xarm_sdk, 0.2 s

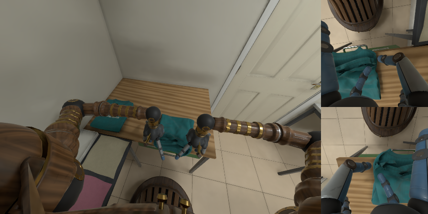R 419 -154 875, -4 -2 -100, 73 68 -4, 34, tips 0 -26 178, 143 0 160, 0 27 179, -146 0 158. L 423 118 874, -3 2 -100, -57 82 4, 34, tips 0 27 179, 146 0 158, 0 -27 179, -146 0 158. Base. Head 11 49. Camera 112 14 1596, 64 12 -76, 18 -98 0
right.set_servo_cartesian([419.1, -154.2, 875.3, -177.5, -0.5, 132.8])
right.set_gripper_position(149)
right.move_thumb(0.0, -26.4, 178.4)
right.move_index(143.4, 0.0, 159.9)
right.move_middle(0.0, 27.4, 179.0)
right.move_ring(-146.0, 0.0, 157.5)
left.set_servo_cartesian([422.7, 118.5, 873.6, 177.9, -0.8, -144.9])
left.set_gripper_position(147)
left.move_thumb(0.0, 26.7, 179.0)
left.move_index(146.0, -0.1, 157.6)
left.move_middle(0.1, -26.8, 178.8)
left.move_ring(-145.6, 0.0, 157.7)
base.move(0.0, 0.0, 0.0)
head.move(10.6, 49.0)

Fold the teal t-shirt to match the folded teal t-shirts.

right.set_servo_cartesian([432.0, -149.0, 874.6, -179.4, 0.3, 141.3])
right.set_gripper_position(148)
right.move_index(147.3, 0.0, 156.0)
right.move_middle(-0.1, 27.5, 179.1)
left.set_servo_cartesian([435.6, 112.2, 873.9, 179.3, 0.2, -150.9])
left.move_thumb(0.0, 27.1, 178.7)
left.move_index(145.9, -0.1, 157.7)
left.move_middle(0.1, -27.5, 178.8)
left.move_ring(-145.7, 0.0, 157.6)
base.move(-0.2, 0.0, 0.0)
